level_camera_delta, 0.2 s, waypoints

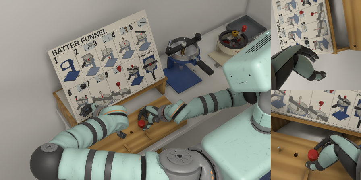R 12 1175 853, -50 84 -19, -36 0 93, 26, tips 13 13 104, 13 66 105, 5 36 62. L -192 1012 748, -71 71 -3, 4 1 -100, 40, tips 12 -13 104, 18 -66 106, 3 -65 105. Base. Camera 1230, -1 75 66, 100 1 0

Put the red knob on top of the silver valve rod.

R501499500500500500490t500506500i500494500m500500500 L500500500500500500501t500500500i500500500m499500500 B500500500
